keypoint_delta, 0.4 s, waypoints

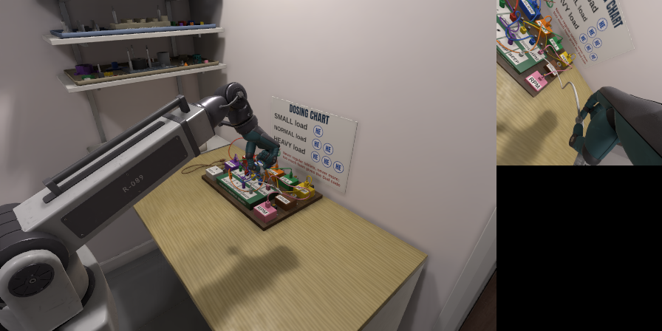R 28 409 679, -1 90 -43, 81 26 53, 0, tips 17 36 104, 19 58 104, 7 33 70, -8 29 64, -17 31 56. Base. Camera 693, -1 49 87, 100 3 0

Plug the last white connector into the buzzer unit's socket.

R494447548450510550441512559t503521485i504481487m500500500r500500499l500500500 B500500500
